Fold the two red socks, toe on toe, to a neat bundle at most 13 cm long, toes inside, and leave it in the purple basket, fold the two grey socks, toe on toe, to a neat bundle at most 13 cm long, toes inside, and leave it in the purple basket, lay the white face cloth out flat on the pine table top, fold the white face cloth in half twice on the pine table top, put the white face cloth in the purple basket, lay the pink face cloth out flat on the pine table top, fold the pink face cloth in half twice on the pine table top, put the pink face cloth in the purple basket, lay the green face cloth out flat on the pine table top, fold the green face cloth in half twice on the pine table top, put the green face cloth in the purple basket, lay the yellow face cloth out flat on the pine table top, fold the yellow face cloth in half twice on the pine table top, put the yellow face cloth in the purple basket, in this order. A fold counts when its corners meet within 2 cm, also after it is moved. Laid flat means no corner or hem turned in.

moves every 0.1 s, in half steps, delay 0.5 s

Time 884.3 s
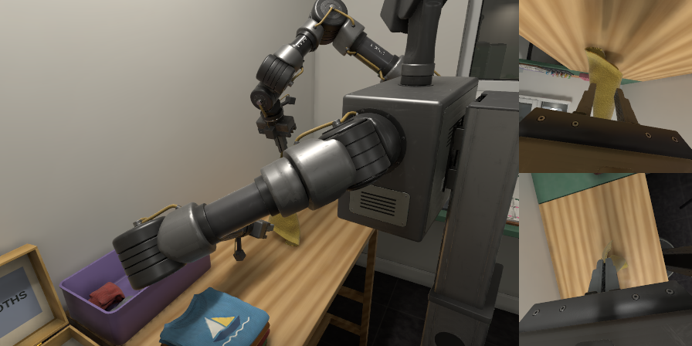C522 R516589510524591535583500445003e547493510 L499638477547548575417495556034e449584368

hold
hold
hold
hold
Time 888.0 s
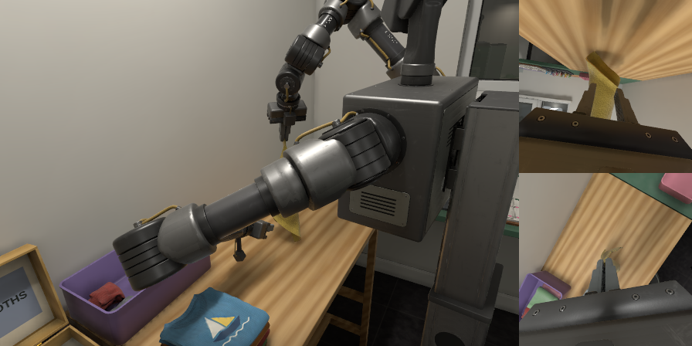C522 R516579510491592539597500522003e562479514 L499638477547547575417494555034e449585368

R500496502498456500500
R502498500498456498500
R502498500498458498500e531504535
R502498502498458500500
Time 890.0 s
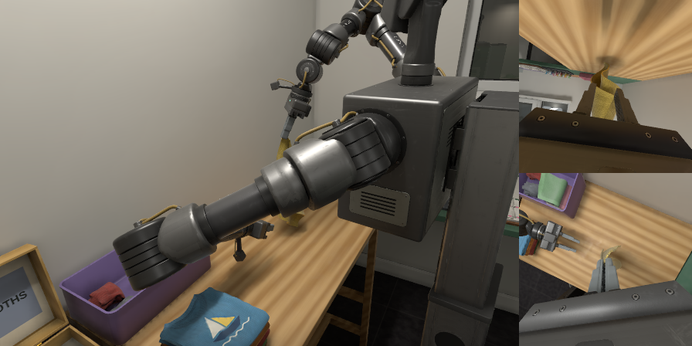C522 R515578512462592496489500599003e587488550 L499638477547547575417494555034e449585368

R500516502498466502500
R500516500498466502500
R500516500500466502500
R500516500500466502500
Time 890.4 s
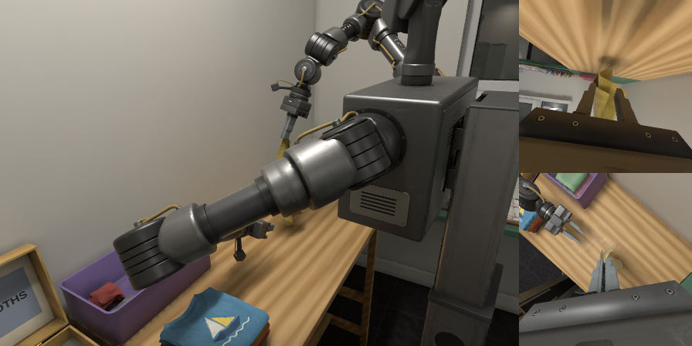C522 R516579513463592485462500592003e591492555 L499638477547547575417494555034e449585368

R502518500498466502500
R502516500498466502500e492512504
R502514502498466502500
R502512502500466502500
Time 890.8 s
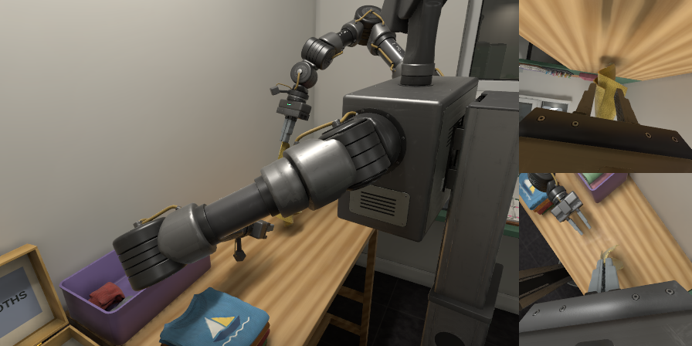C522 R516582513468591475441501581003e591497558 L499638477547547575417494555034e449585368

R502510498500468500500
R500504498500480500500
hold
R500500500
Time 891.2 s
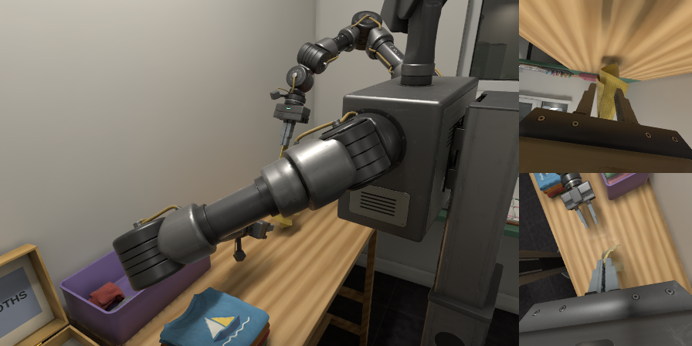C522 R516585513473591468424500565003e589500560 L499638477547547575417494555034e449585368

R502500500500500500500
hold
hold
hold
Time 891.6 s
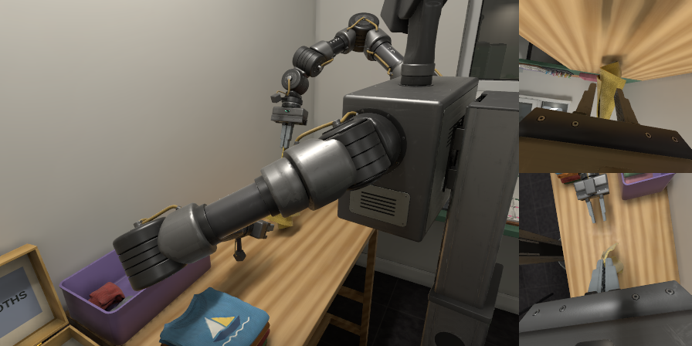C522 R516587513480591463413500549003e587502560 L499638477547547575417494555034e449585368

hold
hold
hold
hold
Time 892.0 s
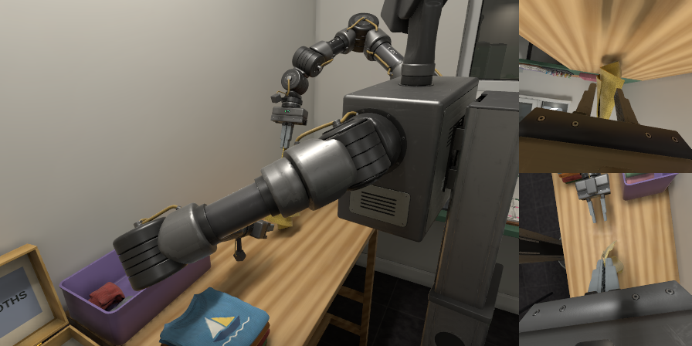C522 R516587513480591463412500548003e587502560 L499638477547547575417494555034e449585368

hold
hold
hold
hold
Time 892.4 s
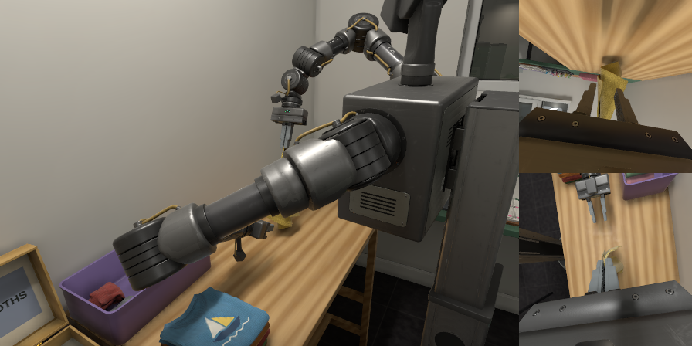C522 R516587513480591463412500548003e587502560 L499638477547547575417494555034e449585368

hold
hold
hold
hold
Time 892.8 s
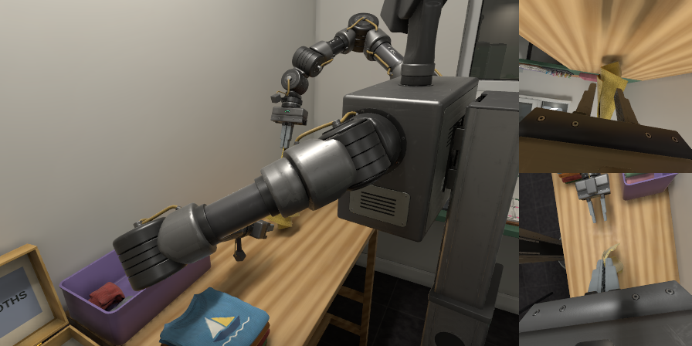C522 R516587513480591463412500548003e587502560 L499638477547547575417494555034e449585368

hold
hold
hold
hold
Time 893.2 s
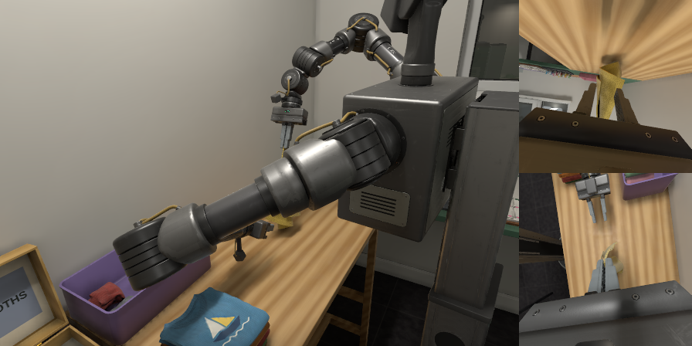C522 R516587513480591463412500548003e587502560 L499638477547547575417494555034e449585368

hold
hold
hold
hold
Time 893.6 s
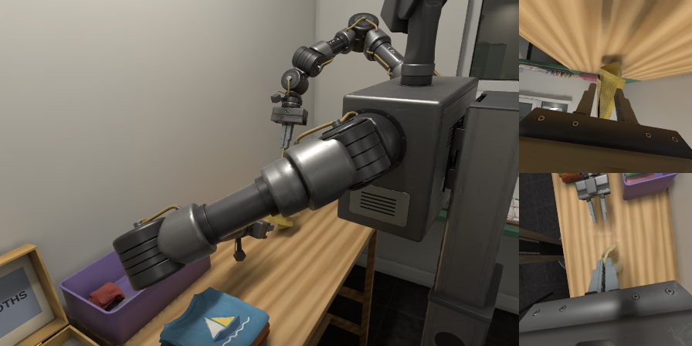C522 R516587513480591463412500548003e587502560 L499638477547547575417494555034e449585368

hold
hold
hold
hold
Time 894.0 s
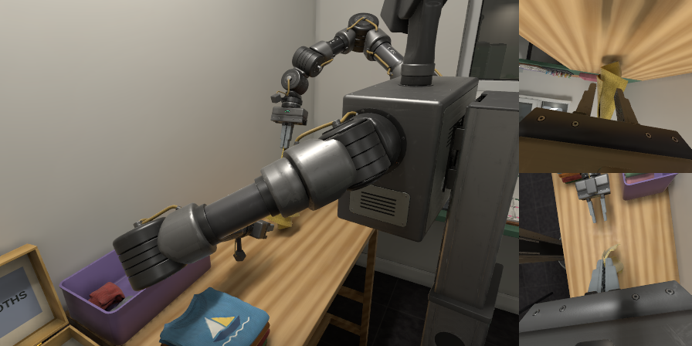C522 R516587513480591463412500548003e587502560 L499638477547547575417494555034e449585368

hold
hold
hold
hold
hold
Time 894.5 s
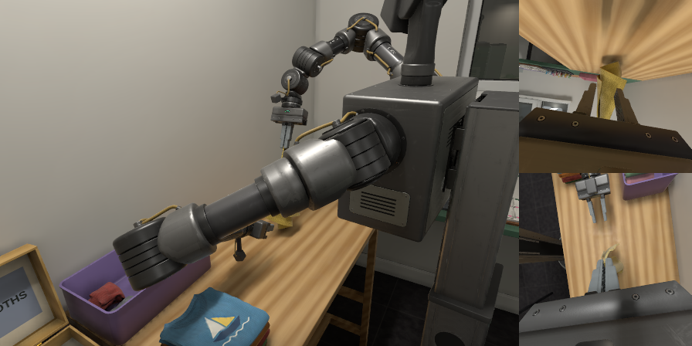C522 R516587513480591463412500548003e587502560 L499638477547547575417494555034e449585368

L508500510498506496496
L515502523498512492500
L523504535496516490500
R500500502 L526508543496518490500
L528508547498518490500
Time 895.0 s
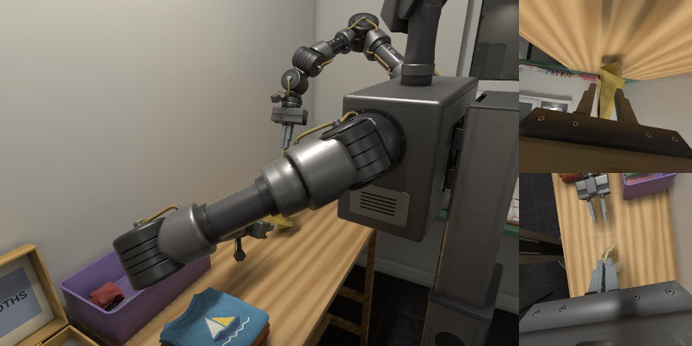C522 R516587513480591463412500548003e587502560 L499638477547547575417494555034e449585368

L530508549498516490500
L530506547496516490496e503506574
L526506545496516490496e505504572
L523506539498516490496e508504564
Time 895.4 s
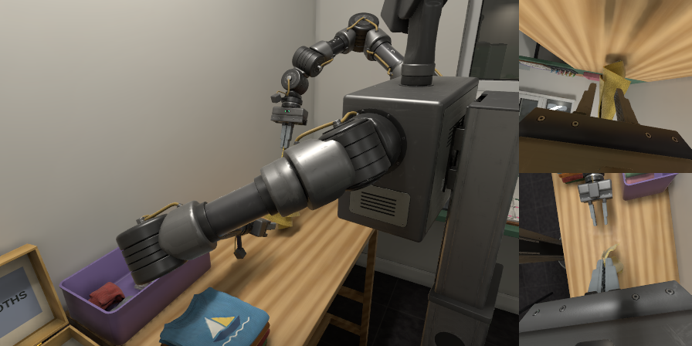C522 R516587513480591463412500548003e587502560 L501638481554546571421498561034e449586373

L519504529498516490496
L511502514498512494497
hold
L500500500500500500500
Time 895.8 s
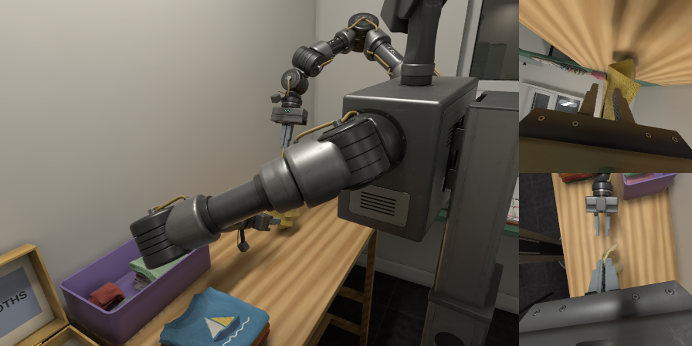C522 R516587513480591463412500548003e587502560 L507640490565543563428505570027e449588387

hold
hold
hold
hold
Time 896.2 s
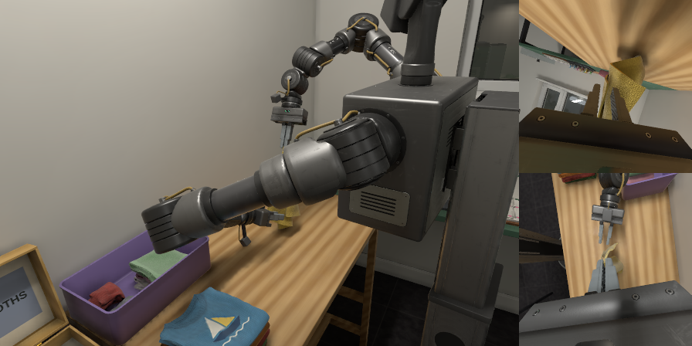C522 R516587513480591463412500548003e587502560 L511641496573539555437510577020e451588398

hold
L506502502
L510506506
L516508513
L517510515
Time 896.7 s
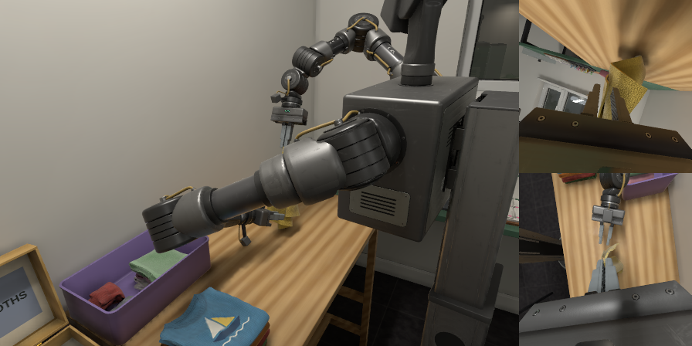C522 R516587513480591463412500548003e587502560 L511641496574539555437510577020e451588398

L519510515
L519512515
L519510515
L517510515
L516510513
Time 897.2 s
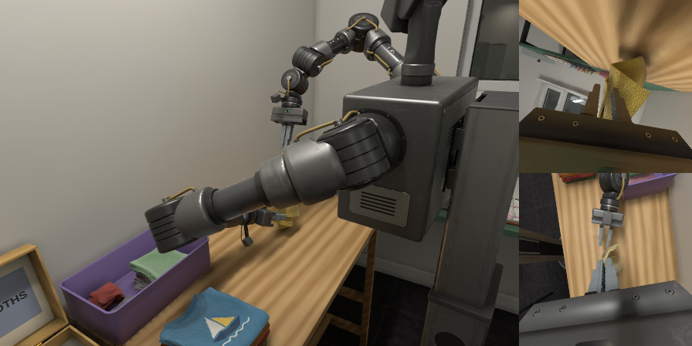C522 R516587513480591463412500548003e587502560 L513642498574539555437510577020e452589400

L514508511
hold
hold
hold
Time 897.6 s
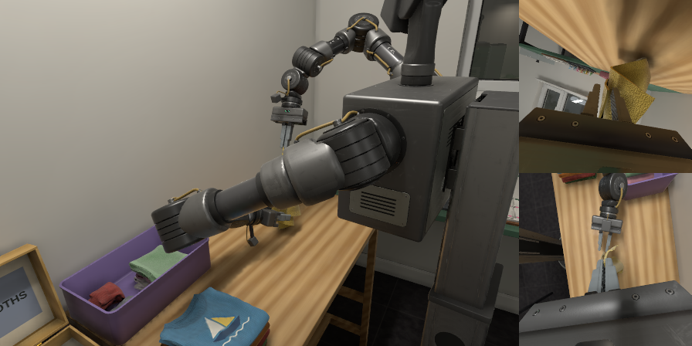C522 R516587513480591463412500548003e587502560 L517644501574539555437510577020e453592403

L500500500
hold
hold
hold
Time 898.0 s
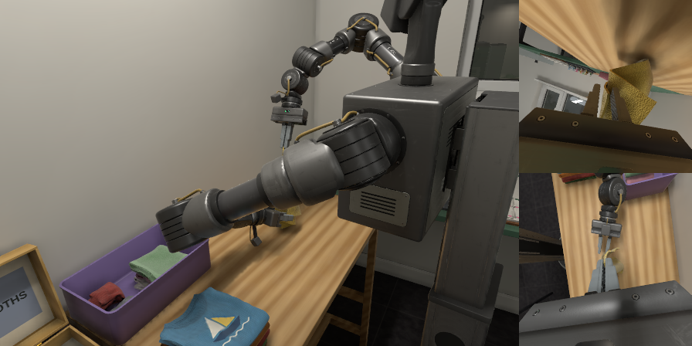C522 R516587513480591463412500548003e587502560 L519645502573539555437510577020e455593406

hold
L502500500
L504500502
L506502504
L506502506500500500496
hold
L502500504
L498500502500500500496
L498500502
L498500502500500500497
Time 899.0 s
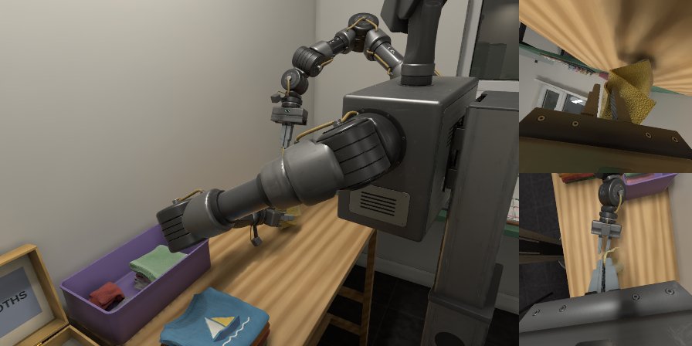C522 R516587513480591463412500548003e587502560 L519646503573539555437510577020e455594406

L498500502
L498500502500500500497
hold
L500500500500500500497
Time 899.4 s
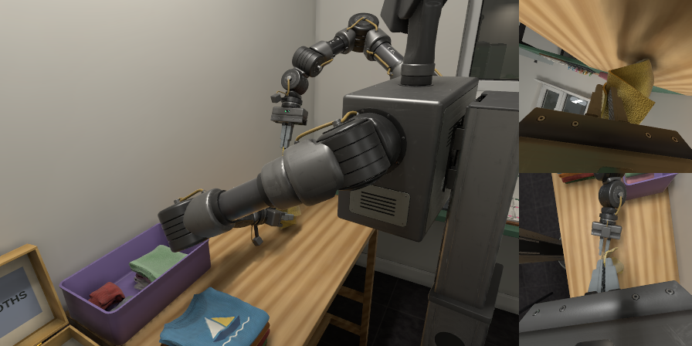C522 R516587513480591463412500548003e587502560 L520646504574539555437510577012e456594407

hold
hold
L500500500500500500506
hold
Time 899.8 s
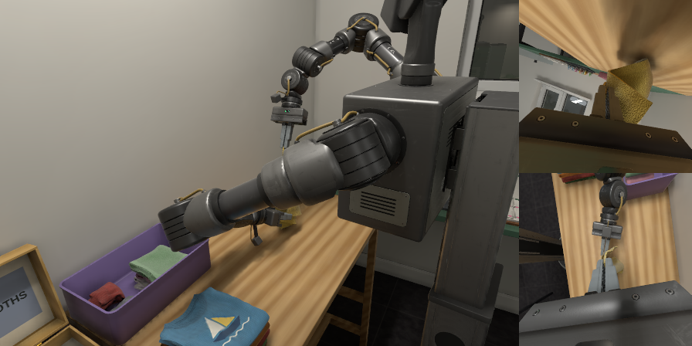C522 R516587513480591463412500548003e587502560 L519646504574539555437510577003e456594407

hold
hold
hold
hold
hold
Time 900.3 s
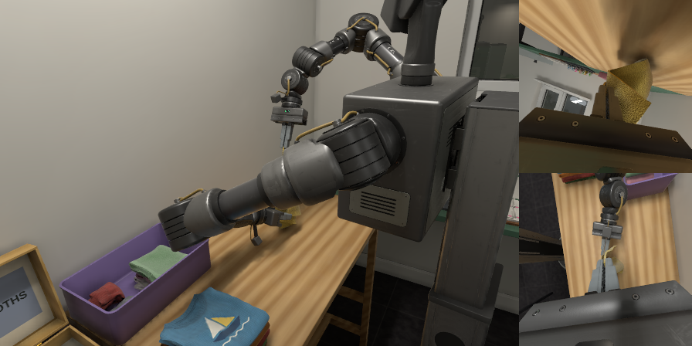C522 R516587513480591463412500548003e587502560 L519646504574539555437510577002e456594407

R502500500500514500500 L500496492496500504500
R506498500502528498500 L497494486494498508500
R510498498502538498500 L495490480492498510500
R512496498502538496500 L495488474490498510500
R514498499502538496500 L493486472488498510500
R514496499502538498500 L493484470490498510500
R514498499502540498500e508480488 L493484468490498510500
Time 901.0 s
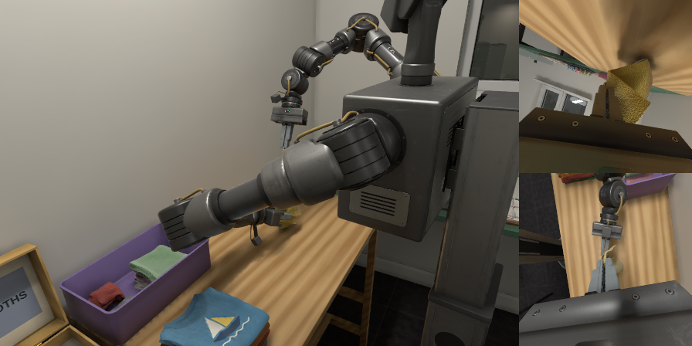C522 R516587513479591463414500551003e588502560 L519646504573540555437511577003e455593407

R516498499502540496500 L493482466490498510500
R518498497504540496500 L493480466490500510500e482462487
R518496497504540496500 L491480466490500510500e482458489
R516496497502540498500 L491482468490498510500
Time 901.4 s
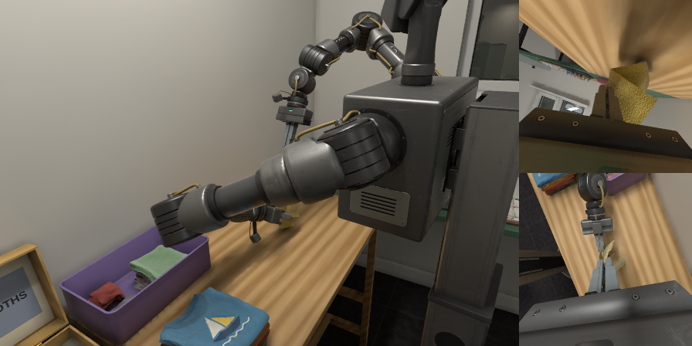C522 R518587513472592471430501571003e590500561 L518644499569548553434511575003e452589404

R514498499502538498500 L493484468490498510500
R514500497500538496500 L493482472490498510500
R514502497500540494500 L495482474490498512500
R512502494500540494500 L495480474490498510500
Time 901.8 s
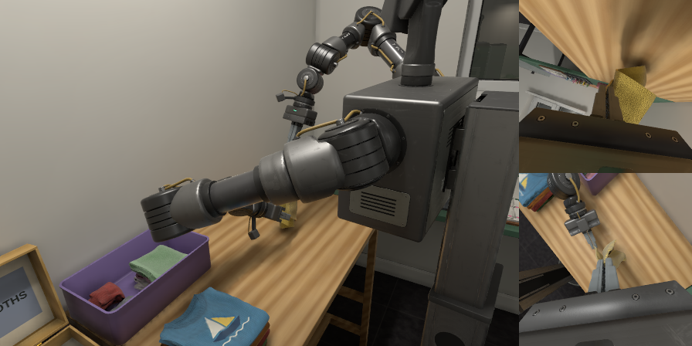C522 R521587513467593481451501587003e591496558 L517640493565556551433512573003e449583401

R512502496500540494500e479472465 L495480474490498510500
R512502494500540494500 L495480474490498510500
R512502494498540494500 L495482474490498510500
R512502494498540496500 L495482474490498510500
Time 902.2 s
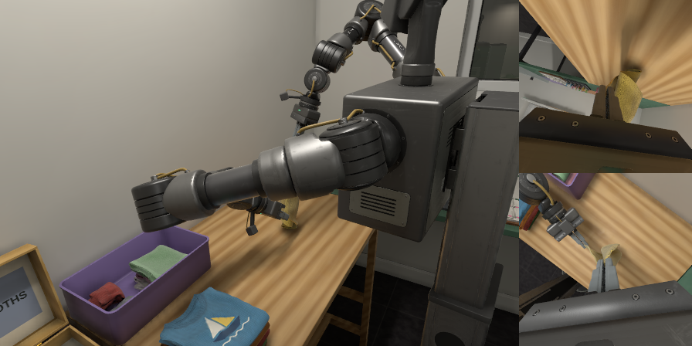C522 R524586512465593491476500597003e590492554 L515637486561564547431512571003e446576399

R514502497500540494500 L493480474488498510500
R514502497500540494500 L495480474488500510500
R512502496500540494500 L495480474490500510500
R512502494500540496500e481482463 L495480476490498510500
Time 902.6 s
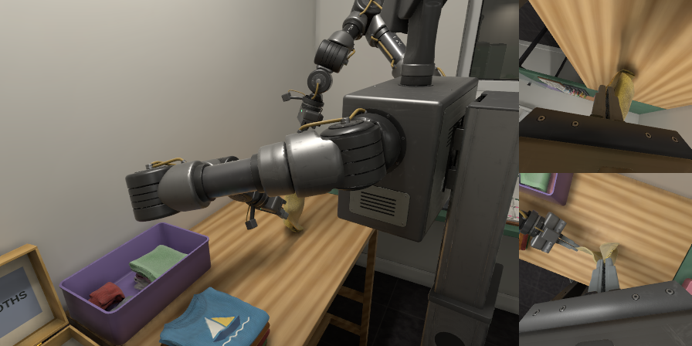C522 R527587511468595500503501600003e586487548 L514633481555571544429512569003e445570399

R512504494498540494500e481482463 L495478476490498510500
R512504494496540494500 L497478476490498512500
R512504494496540494500 L497478476490498512500
R512504494496540494500 L497478478490498510500
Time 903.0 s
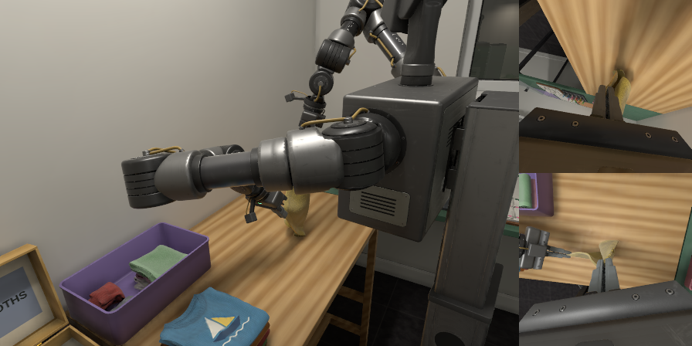C522 R529587510472596508530501595003e582484542 L513629476550578539427513568003e444563399

R512504494496538496500 L497478478490498510500
R510506492494538496500 L495478478490498510500
R510506492494540494500 L497478476490498510500
R512506492494540494500 L497476478490498510500
